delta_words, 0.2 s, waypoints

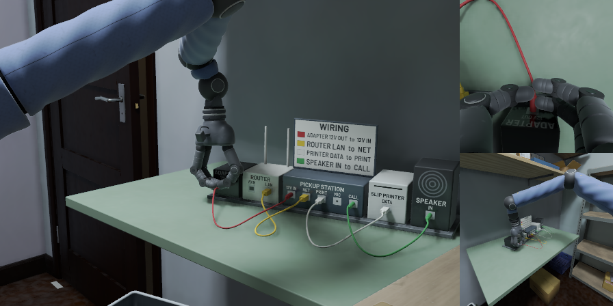R -34 429 1481, 3 99 -12, -85 9 52, 0, tips 0 -15 160, 15 3 160, -15 9 161. Base. Camera 474, 0 22 98, 100 0 0

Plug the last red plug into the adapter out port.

R right 5 up 1 away 11 cw 1t500507496i500497497m500494497 B500500500
